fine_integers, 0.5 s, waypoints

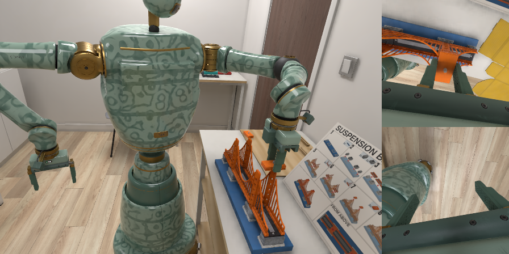R 152 -398 790, 0 0 -100, 0 -100 0, 110. L 550 214 995, 0 1 -100, 96 -27 0, 31. Base. Camera 965 -249 1376, -81 38 -44, 40 92 5
15212,-39845,79000,31403,32,0,11000,55006,21381,99453,-24958,-18932,-184,3057,0,0,0

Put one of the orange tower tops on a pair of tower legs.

15199,-39824,79013,31402,31,7,11000,54679,20090,99163,-24917,-19036,-62,2785,-16,10,0
